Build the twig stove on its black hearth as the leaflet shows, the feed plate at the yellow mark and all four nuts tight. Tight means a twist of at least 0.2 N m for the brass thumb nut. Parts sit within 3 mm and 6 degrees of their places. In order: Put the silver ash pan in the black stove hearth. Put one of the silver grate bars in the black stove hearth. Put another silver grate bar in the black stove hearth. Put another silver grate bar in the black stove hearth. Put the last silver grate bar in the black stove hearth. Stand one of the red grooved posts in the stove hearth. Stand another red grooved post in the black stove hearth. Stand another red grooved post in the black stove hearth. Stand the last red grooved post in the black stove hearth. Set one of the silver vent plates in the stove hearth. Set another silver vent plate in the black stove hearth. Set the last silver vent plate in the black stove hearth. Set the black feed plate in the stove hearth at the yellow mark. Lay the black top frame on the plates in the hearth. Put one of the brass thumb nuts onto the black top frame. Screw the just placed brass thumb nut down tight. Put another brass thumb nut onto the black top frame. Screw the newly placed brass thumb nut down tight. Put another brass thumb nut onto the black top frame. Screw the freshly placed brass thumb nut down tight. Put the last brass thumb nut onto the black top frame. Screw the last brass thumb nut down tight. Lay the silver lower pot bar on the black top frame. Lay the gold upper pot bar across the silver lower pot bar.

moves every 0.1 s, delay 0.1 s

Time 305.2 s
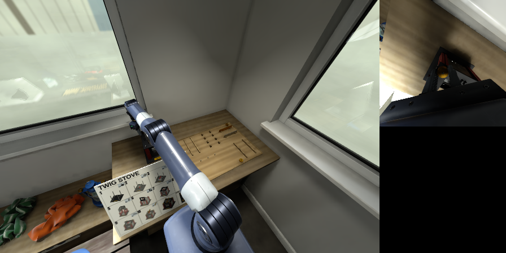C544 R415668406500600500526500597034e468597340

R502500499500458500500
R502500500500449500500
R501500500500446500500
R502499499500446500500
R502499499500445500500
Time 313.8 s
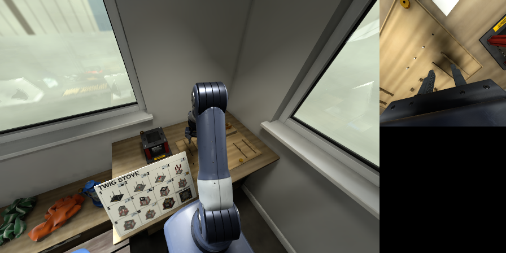C544 R512675386500600500400500507041e517551331

R552513489500490499500
R552513489500490500500
R551512490500491500500
R553512489500491499500
R553512489500490499500
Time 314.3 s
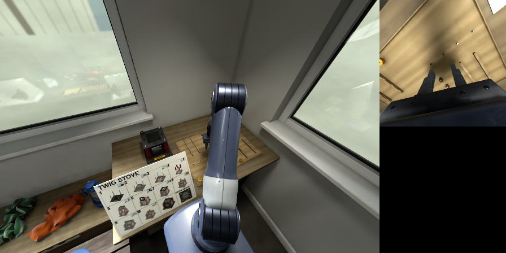C544 R541682381500600499401500488041e533554333

R552512490500490500500
R551512490500490500500
R552513489500490499500
R553512489500491499500
R552512490500491499500
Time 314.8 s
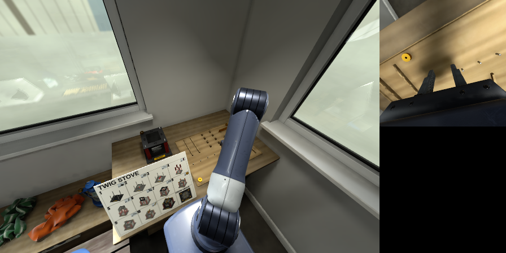C544 R570689375499600499405499470041e550559333

R551512490500491499500
R547511490500491499500
R535508492500493500500
R523505495500496500500
R511502498500498499500
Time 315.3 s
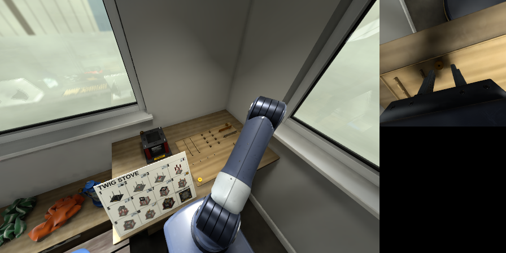C544 R590695371499600499410499457041e562565331

R503500499
hold
hold
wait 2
R498500499
R497500499
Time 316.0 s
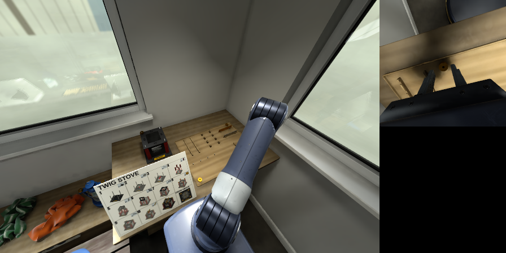C544 R592695371500600499410500456041e564566331

hold
hold
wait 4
R500504501
R500509501501500500500
R500513501
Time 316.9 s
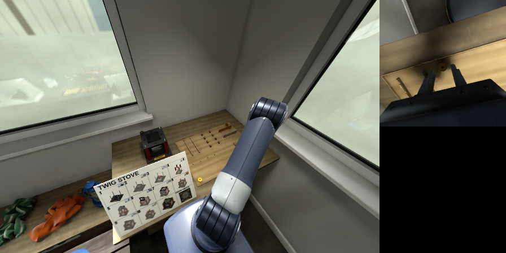C544 R592696371500600499410500456041e565567332

R500516500
R500515500
R500510500
R499505500
hold
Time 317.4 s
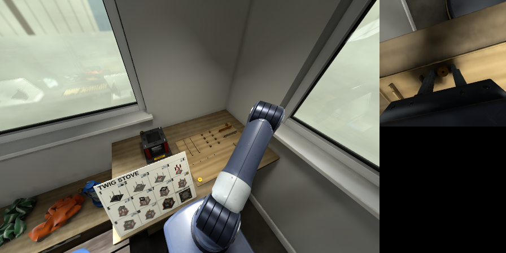C544 R592704371500600500410500456041e566572335

hold
R500499499500500500460
hold
hold
hold
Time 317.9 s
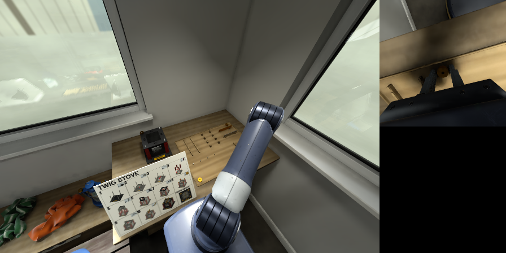C544 R592704371500600500410500456026e566572335

hold
hold
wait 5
R499491499
R498483500
R492480502500497500500
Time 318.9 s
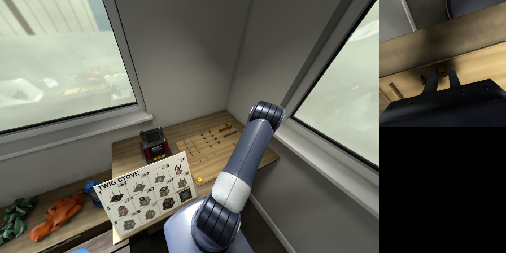C544 R592701371500600500410500456026e566571334

R483481505500492500500
R472484508500487500500
R464488510500484500500
R459489513500482500500
R458489513500482501500
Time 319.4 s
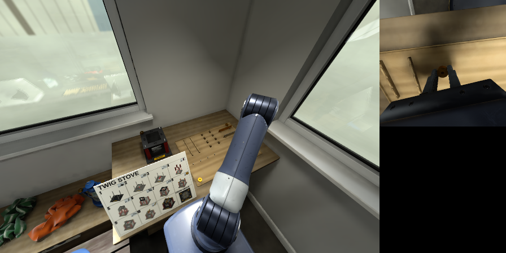C544 R576692376501600500423500436026e554563334

R458489513500481501500
R459489513500481500500
R457488513500481500500
R457488513500481500500
R459489512500481501500
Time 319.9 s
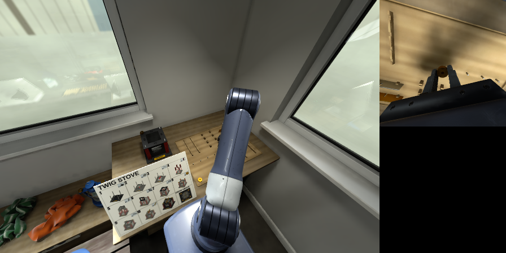C544 R555687383501600500448500414026e543559336

R459489513500481501500
R458488513500481500500
R457488513500481500500
R459489513501482501500
R458489513500481501500
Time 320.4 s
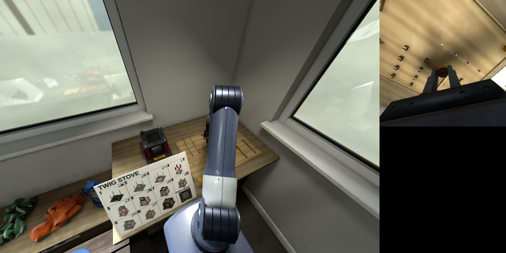C544 R530681391500600500486500401026e526556336

R459488513500481500500
R458488512500481500500
R459489512500482501500
R458489513500481501500
R458489513500481500500
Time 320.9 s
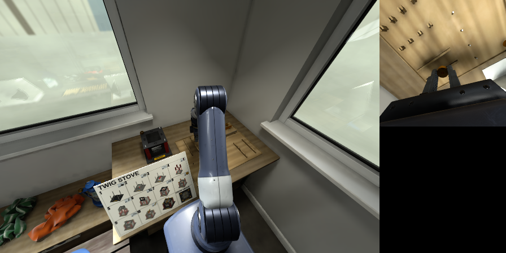C544 R507675399500600499522499402026e514557337

R458488513501481500500
R459488513501481501500
R460488512500482501500
R458488512500481500500
R459489512500482500500
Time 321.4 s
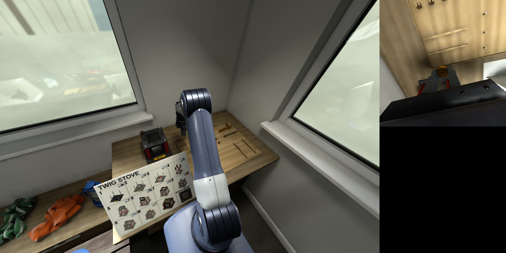C544 R484669406500600500555500416026e503561338

R459488513500481500500
R460488513500481501500
R460489512500482501500
R458488513500481500500
R459488513501481500500
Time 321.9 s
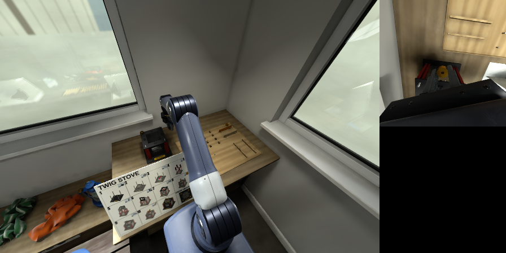C544 R461663414501600499581499441025e492571342

R461489512501482501500
R466492511500484501500
R473497508500487500500
R484505505500493500500
R493511502500497500500
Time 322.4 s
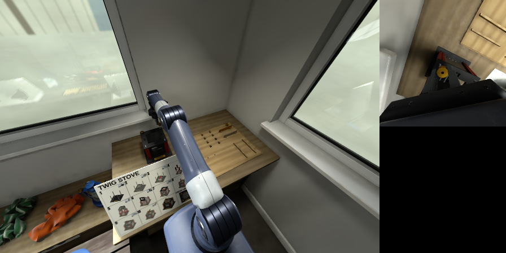C544 R444661419501600500594499465025e483585346

R499509500
R501503499501500501500
R501499499
hold
hold
